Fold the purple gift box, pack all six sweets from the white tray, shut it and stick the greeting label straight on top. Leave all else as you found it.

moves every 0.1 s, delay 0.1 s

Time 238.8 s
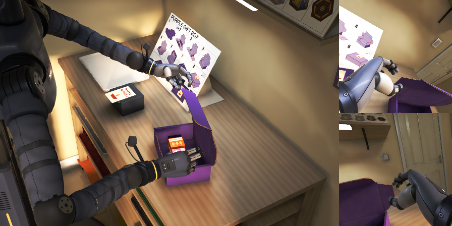C538 R516742506553542574581450469035t515522624i524572625m506572625r490540566l479539560e431705418 L513743605553534423418500443036t515478625i524428625m506427625r490460566l478461559e395711659

R515502491505496508500e480520507
R520503488507494511500e487518509
R524504487508493514500e498512509
R524503491509493515500e512502506
R523501500509493515500e525491502
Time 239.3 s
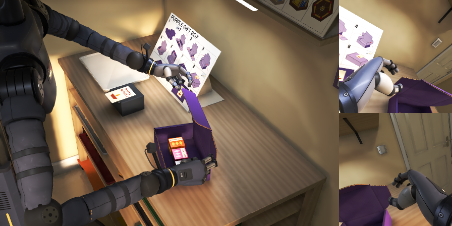C538 R526743501537541583592471474036t515522624i524572625m506572625r490540566l479539560e422715422 L513743605553534423418500443036t515478625i524428625m506427625r490460566l478461559e395711659

R521501509509492516500
R519499513508493515500
R515499512506495511500
R510499508503496507500
R504500504501498504500
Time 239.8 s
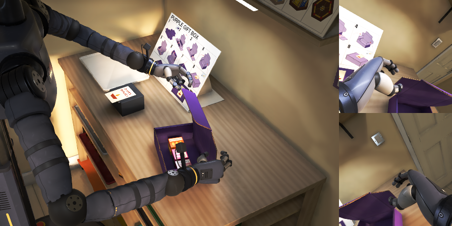C538 R535743506517535592599498483036t515522624i524572625m506572625r490540566l479539560e437709424 L513743605553535423418500443036t515478625i524428625m506427625r490460566l478461559e395711659

hold
R499500500
hold
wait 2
R499500501
R499501502
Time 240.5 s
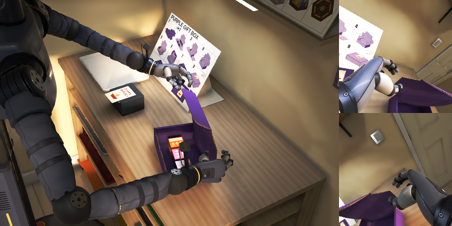C538 R535743507515535593599500484036t515522624i524572625m506572625r490540566l479539560e440707424 L513743605553534423418500443036t515478625i524428625m506427625r490460566l478461559e395711659

hold
hold
hold
R500503508501501500500t500501500 L507504490t500498500m500501500
R500507516t501509499i500496500m500496499r500500498l500500499 L514507481500501500500t501491498i500504499m500505499r500500498l501500499
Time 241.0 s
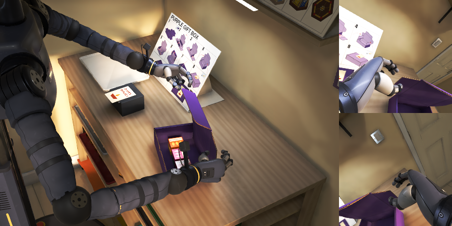C538 R535743507515535593599500484036t515522624i524572625m506572625r490540566l479539560e440707424 L513743605553535423418500443036t515478625i524428625m506427625r490460566l478461559e395711659

R502509520t500503500i500497500m500497500r500500499l500500499 L516508479t500497500i500503500m500503500r500500499l501500500
R503507518t500503500i500496500m500496500l501500500 L513507484t500496500i500504500m500505500
R502505514t500501501i500496500m500496501r500500501l500500501 L507506489i500503501m500504501r500500501l500500501
R501502508i500496500m500496500 L503502494t500497500i500504500m500505500
Rt500503500i500496500m500495500 L501500497t500497500i500505500
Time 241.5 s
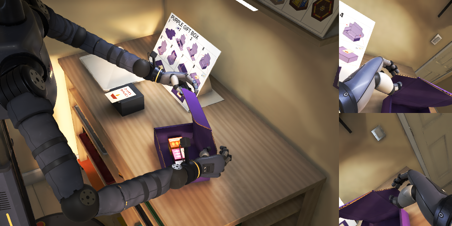C538 R536747516516534593599500483025t515527624i524567625m506567625r490540566l479539560e443710429 L519747596552534422417500444025t515473624i524432626m506434626r490460566l479461559e402716653

Rt500506499m500497499l500500499 Lt500491498i500505499m500505498r500500499l500500499
Rt501517495i499492498m500492497r500500497l501500497 Lt500498500i500502500m500501500r499500500l500501500
Rt500503500i500495500m500495500r499500500l501500500 Lt500493498i500504499m500504499r500500499l500500499
Rt500500501m500497501 Lt500501501i500502500m500502501r500500501l500500501
Rt499496503i501498501m500498502r500500502 Lt500499501i500504500m500504500
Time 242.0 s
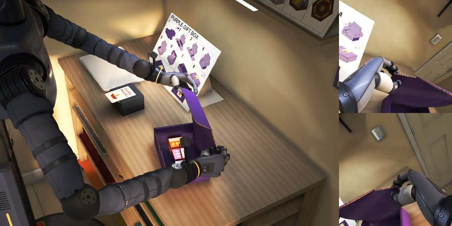C538 R536747516516534593599500483007t516537623i523559625m506559624r490540565l479539559e444710430 L519747596553535422417500444012t515466623i524438625m506439625r490460566l479461559e403716653

Rt500501501i500496500m500496500 Lm500504501
Rt500504500i500495500m500495500 Lt500497500i500504500m500505500
Rt500506500i500495500m500495500 Lt500495500i500504500m500505500
Ri500495500m500495500 Li500504500m500505500r500500499
Rt500506498i499497499m500497498r500500499 Lt500496500i500504500m500505500
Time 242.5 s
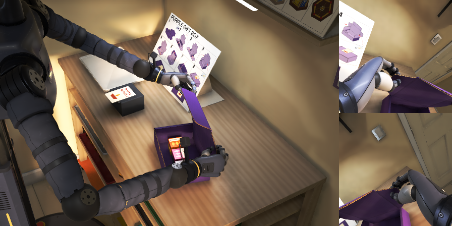C538 R536747516516534593599500483002t515537625i524554625m507555626r490540566l479539560e444710430 L519747596553535422417500444005t515464624i524443625m506445626r490460567l479461560e403716653

Rt502521491i498491496m499490494r500500497l500500498 Lt500501500i500504500m500500499
Rt505534481i496485492m498484489l500500497 Li500504500
Rt506537478i496483491m498481488r500500497l501500497 Lt501486495i499504498m499508496r500500499l500500499
Rt506536479i496482491m498480488r500500497l501501497 Lt503471488i497511495m499516493r500500497l501500497
Rr500500497 Lt505460478i496517491m498521489
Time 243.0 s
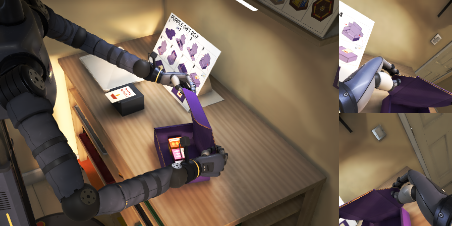C538 R536747517516534593599500483000t515541623i522552625m506554625r490540563l479539557e444710430 L519747596553534422417500444000t515462624i524448625m506446625r490460565l478461560e403716653

Rr500500497l500500498 Li496517491m497521488r500500497
Rr500500497l500500498 Li497518490m495521487r500500497l501500497
hold
Rr500501497l500501498 Lr500500497
Lr500500497l500500498
hold
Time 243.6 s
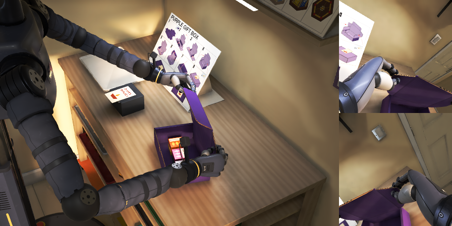C538 R536747517516534593599500483000t515541623i523552625m506554625r491540559l479540553e444711430 L519747596552534422417500444000t514459624i521448624m507447626r490460561l479461555e403716653

R499500499500502500500r499501499l500501499 L499501500499499500500i498518491m498522486r500499498l500500498
R496500499502508499500 L496501499498492499500
R491501499503515499500e482515500 L491501496497485498500
R486501500502518500500r500501499l500501499e478518502 L487501494498481498500r499499499l500499499
R483501501501519500500 L485501492499480499500
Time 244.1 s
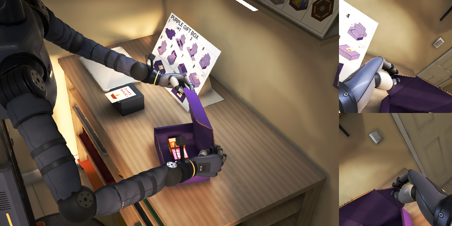C538 R535747517526532591596499472000t515541623i523552625m506554625r490542557l478541552e440713430 L518747595561532427423500436000t514459623i521448624m506447626r491459558l479461553e398723648

R482501504501519500500e476525511 L486502489499480500500e482528465
R480501507500519500500e474530518 L485502486499481500500i498517491m498523485r500499499l500499499e486526462
R478502511500519500500e471534526 L484502482500481500500
R477503514501519500500m499479487r500501500e468537535 L484503479499481500500
R478504516501518500500e467537544 L486504477499481500500r500499499l500499499
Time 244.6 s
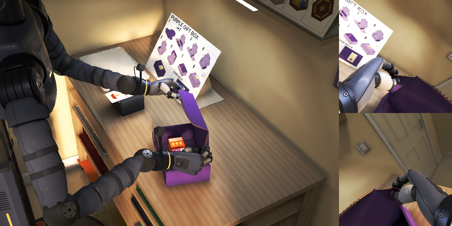C538 R527748517557532576580499441000t514541623i523552625m506554625r490542556l478542551e427727436 L511748591582531453450501413000t514459623i521448624m506447626r490458556l478459551e389737629

R480505518501518500500e471532547 L488505477499481500500
R482505519501519500500e478526548 L490506477499481500500
R483506520500518500500 L492506476499481500500
R485507519500516500500t505536479m499482489 L494507478499483500500
R487508517500513500500 L495508480500486501500
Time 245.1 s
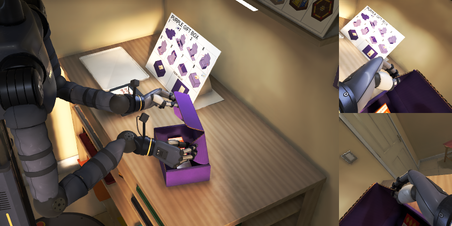C538 R517750523579531552555500417000t516540624i523552625m506552624r490543556l478542551e413742459 L505750582594531484483500401000t515460624i521448624m507448625r490457556l478458550e387745603

R485512512500507501500 L491512484500492501500
R483516507 L487517488
R483521503 L485521492
R485522501500498501500 L486522494
R488523500e493499492 L488523497
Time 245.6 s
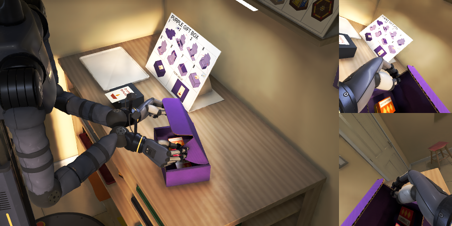C538 R510756524586530540542500409000t517540624i524553625m506552625r490543556l478542551e406744468 L499756577595530499498501400000t516460624i521447624m507448625r490457556l478458550e385746592

R492522500 L491522498
R496515501 L495515498
R499507503500498501500
Rt503536479i495481490 Lt503463479i498517492m497522485
hold
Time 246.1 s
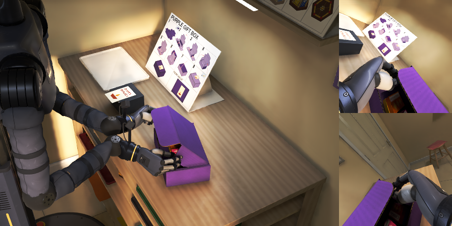C538 R505763523586530540542500409000t516540624i524553625m506552625r490543556l478542551e403744466 L494763577595530498498501400000t516460624i521448624m507448625r490457556l478458550e381746594

Rt501528486i496485493m499487492 Li498516493
Rt500510496i498495498m500495497 L502502498i496514494
Rt500499500i499501500m499501500
Rt500498500i500502500m499502500 Li500518491
R502501504t500497500i500503500m500504500
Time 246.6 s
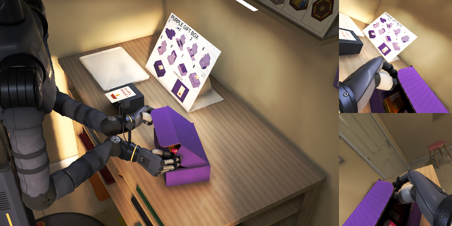C538 R505763523586531541543500410000t517539624i524554625m506553625r490543556l478542551e403744466 L494763577595530498497501400000t516460624i519448624m506448625r490457556l478458550e381746594

Rt500496500i500504500m500504500
Rt499493500i500508500m500509500r500498503l501498502 Lt501462479i498516493
Ri500508500m500510500r500497504l500499503
Ri500507500m500509501r500498506l501498506 Li497513494m497522485
Rl500499503 Lt500461478i494508496
